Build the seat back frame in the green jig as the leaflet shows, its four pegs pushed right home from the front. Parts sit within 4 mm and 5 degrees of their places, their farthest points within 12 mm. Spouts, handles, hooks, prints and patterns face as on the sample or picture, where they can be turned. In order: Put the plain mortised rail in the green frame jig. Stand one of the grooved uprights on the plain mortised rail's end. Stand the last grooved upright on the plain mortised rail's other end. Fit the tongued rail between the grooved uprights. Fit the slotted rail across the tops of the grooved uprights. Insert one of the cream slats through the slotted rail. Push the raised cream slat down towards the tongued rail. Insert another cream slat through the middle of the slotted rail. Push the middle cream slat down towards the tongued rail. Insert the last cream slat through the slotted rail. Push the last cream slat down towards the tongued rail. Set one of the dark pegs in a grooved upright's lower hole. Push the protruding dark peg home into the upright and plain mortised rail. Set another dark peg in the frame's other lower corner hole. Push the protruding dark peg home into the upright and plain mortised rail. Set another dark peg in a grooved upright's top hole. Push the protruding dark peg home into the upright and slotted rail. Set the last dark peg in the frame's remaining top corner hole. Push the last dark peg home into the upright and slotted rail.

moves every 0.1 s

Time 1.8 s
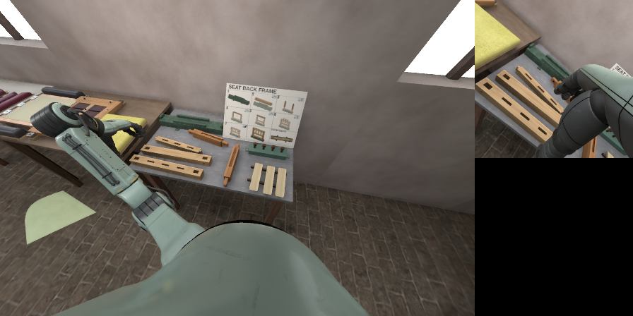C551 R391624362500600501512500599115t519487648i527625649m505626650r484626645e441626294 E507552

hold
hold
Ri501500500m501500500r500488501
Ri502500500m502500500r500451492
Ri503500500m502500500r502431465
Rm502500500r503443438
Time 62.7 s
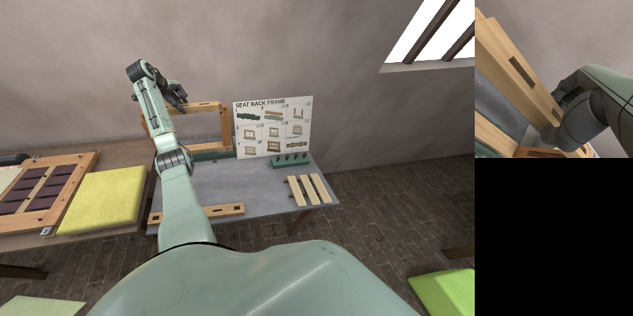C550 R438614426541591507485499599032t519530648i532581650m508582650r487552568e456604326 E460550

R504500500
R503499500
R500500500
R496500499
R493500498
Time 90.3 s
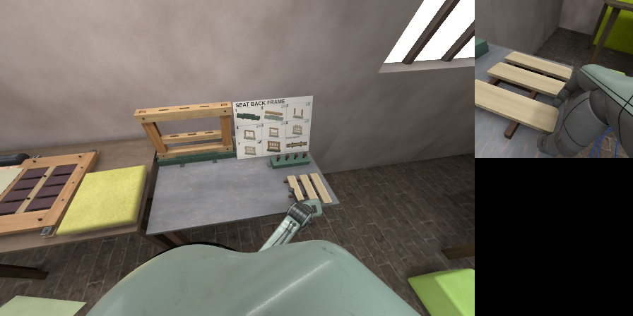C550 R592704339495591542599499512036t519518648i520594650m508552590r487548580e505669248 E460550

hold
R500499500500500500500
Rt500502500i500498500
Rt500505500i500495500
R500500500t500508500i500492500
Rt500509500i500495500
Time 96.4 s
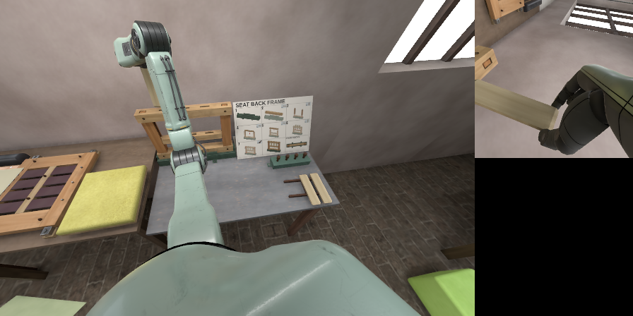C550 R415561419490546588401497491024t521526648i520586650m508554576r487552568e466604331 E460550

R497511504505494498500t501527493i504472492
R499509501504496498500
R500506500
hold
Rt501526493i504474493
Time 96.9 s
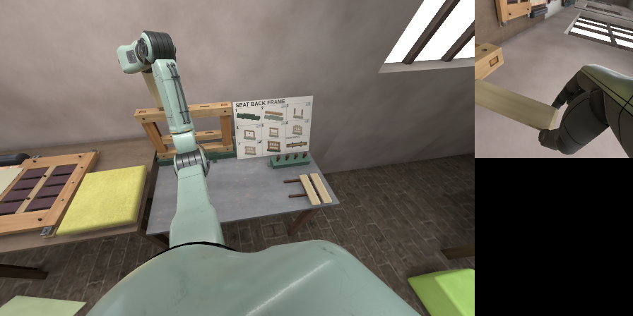C550 R414565420485542590401500484024t520526648i520586650m508554576r487552568e468607330 E460550

hold
hold
R500501499
R500503499499499499500
R501504500499499498500
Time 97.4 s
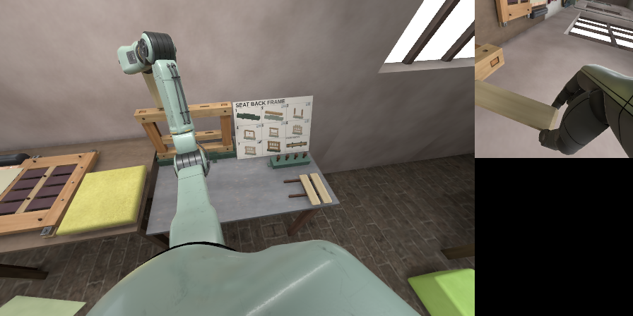C550 R414566420485543589401501483025t520526648i520586650m508554576r487552568e468607330 E460550

R501504500500499498500
R500504499
R500504499
R500504500
R500504500
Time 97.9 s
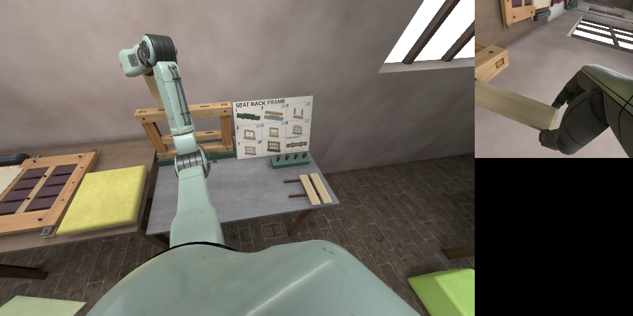C550 R414568420485543589402502482025t520526648i520586650m508554576r487552568e468608329 E460550

R500504500
R500503500
hold
R500501499
hold
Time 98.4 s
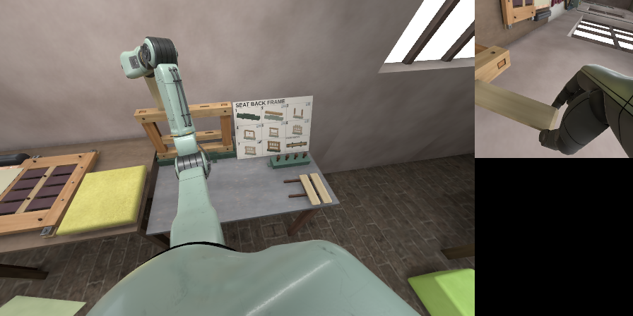C550 R414569420485543589402502482024t520526648i519586650m508554576r487552568e468609329 E460550

hold
R500506501
R500511501
R500516501
R500519501
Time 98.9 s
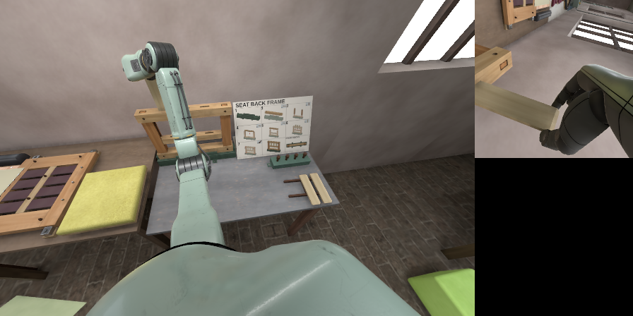C549 R414572420485542589402502482024t519526648i519586650m508554576r487552568e469612328 E460550

R500522502t502525494i504474493
R500523502
R500523502
R500523501
R500523501t503525494
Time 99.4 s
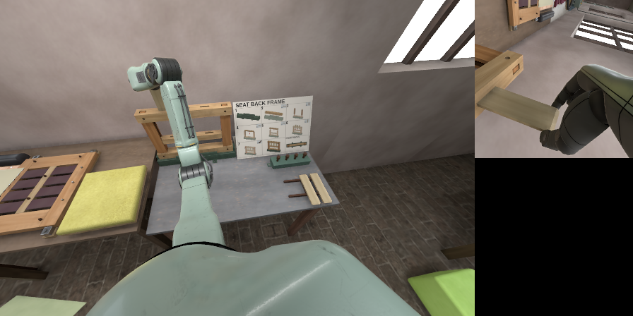C550 R414582420485542589402502482025t518526648i519586650m508554576r487552568e470619325 E460550

R500523502i504475493
R500523502
R500523501499500500500
R500523501
R501523501
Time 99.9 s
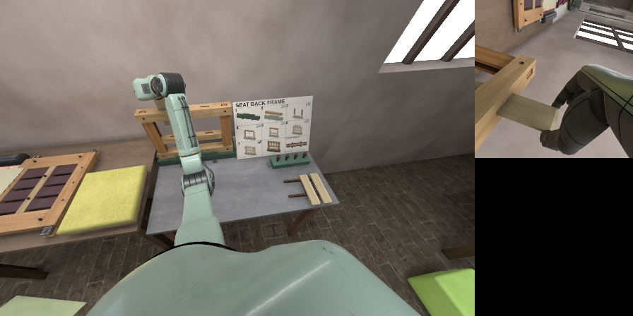C550 R414592420484542589402501482025t518526648i519586650m508554576r487552568e471625321 E460550

R501523502
R500523502
R500523501t504526494i504473493
R500523501
R500522501
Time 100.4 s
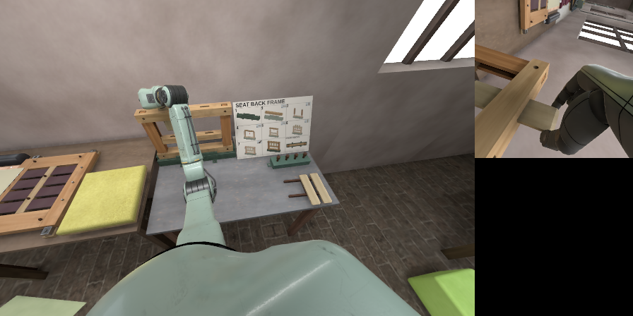C550 R414601420484542589402501482025t518526648i519586650m508554576r487552568e472630317 E460550

R500521501
R500518501t504525494i504475493
R500517501
R500515501
R500512501
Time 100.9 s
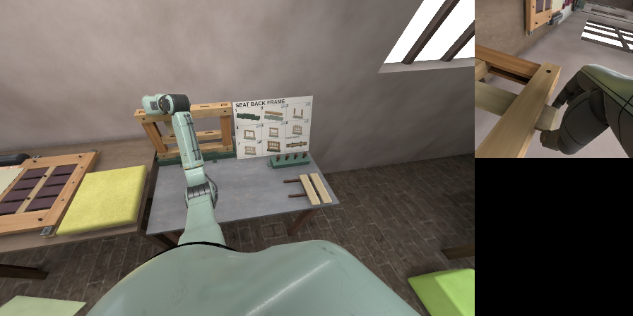C550 R414609420485542589402501482025t518526648i519586650m508554576r487552568e473634314 E460550

hold
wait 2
R500504501t503513498i502487498
Rt499500500i500499500
Rt500499500i500501500
hold
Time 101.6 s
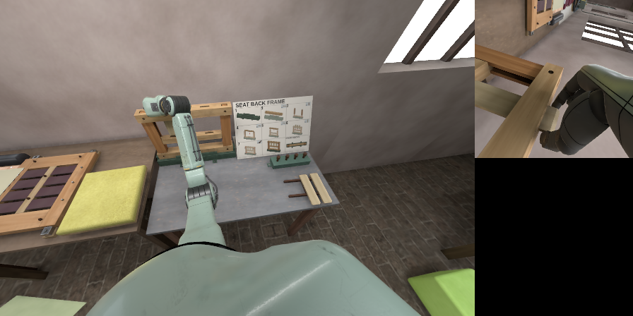C550 R414610420485543589402501482027t517524649i519588650m508554576r487552568e474635314 E460550

Rt501500500i500500499
Rt501499500i500501500
Rt500495500i500504500m500500501r500500501
Rt501494500i500506500m500499506r500498505
Rt501497500i500503500m500498509r500499506
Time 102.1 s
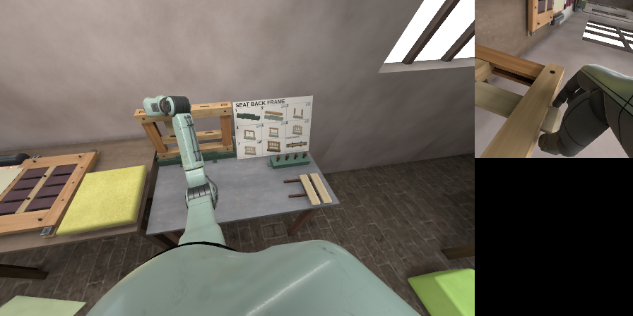C550 R414611420485543589402501482035t518519649i519593650m508553580r487551571e474635314 E460550

Rm500498509r500499506
R500497500t501501500m500500507r500499506
R500492499r500498505
R500488499m500501503r500498504
R500486500
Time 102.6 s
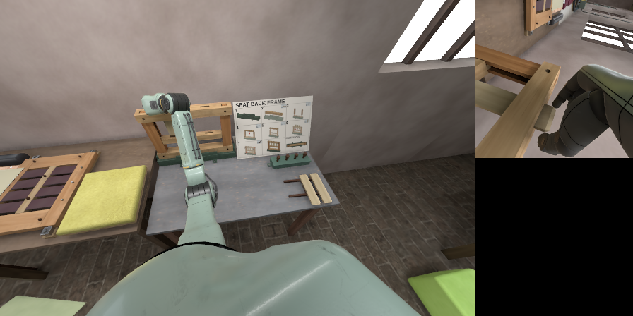C550 R414607420485543589402501482034t519520649i519593650m508552589r487548579e473633315 E460550

R502488501
R507493501502500499500
R512496502504500497500
R515497503506500497500
R516498503506500497500
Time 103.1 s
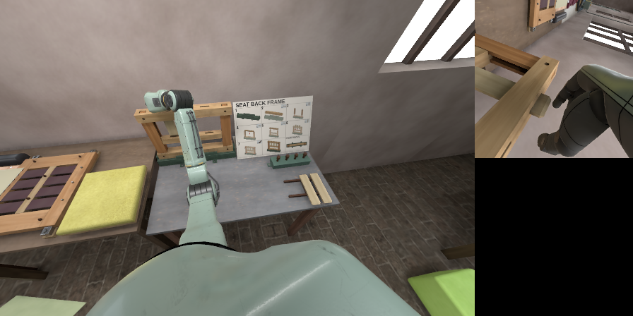C550 R419604422486537592402506483034t519520649i519593650m508553590r487548580e475633316 E460550

R514499503505499497500
R509502502504499498500
R504507501
R501511501
R500513500
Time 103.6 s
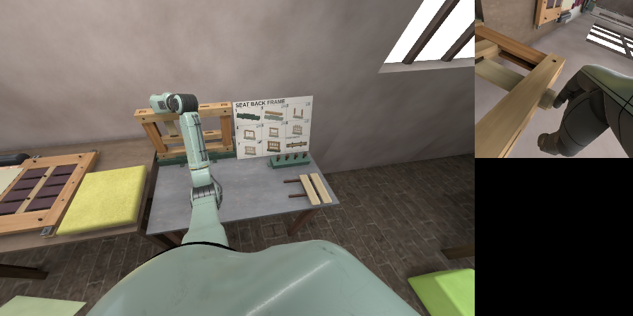C550 R423606423486533593402509482034t519520649i519593650m508553590r487548580e477635314 E460550

R501515500
R500517501i501500500
R499517501
R500516501
R500512501
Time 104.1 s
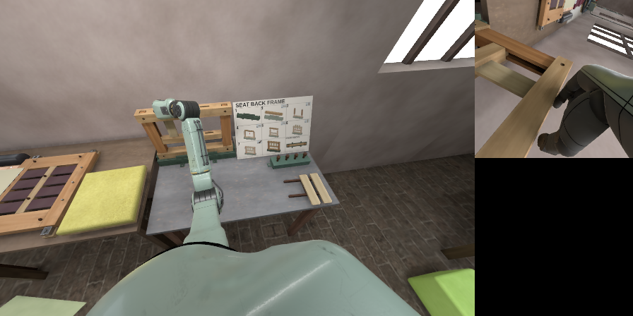C550 R423611423486533593402508482034t519520649i519593650m508553590r487548580e478638312 E460550

R500508500i502499501
hold
R499507501
hold
R499503501t500499500i502500500
R499495501i503501500
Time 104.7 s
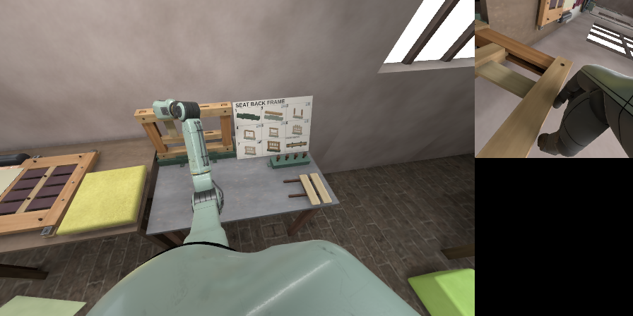C549 R423611423486533593402508482034t519519649i519593650m508553590r487548580e478639312 E460550

R500489501498502499500
R503484499496505501500
R509485494495508504500i499501500
R518489488495510507500i498500500
R528496484496512509500
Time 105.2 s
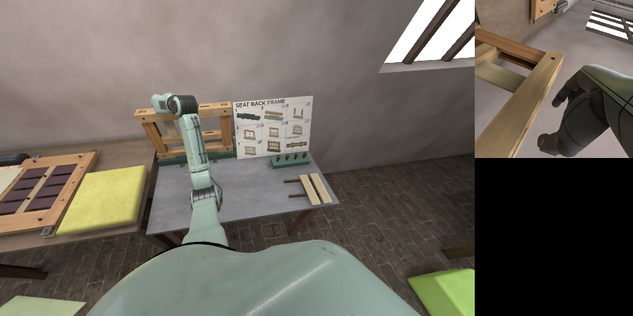C550 R428605420494539592400502493035t519519649i520594650m508553590r487548580e478637312 E460550

R536501481496514511500
R540506478496514513500
R541509477497513513500
R542512477497513513500
R543514477496513514500
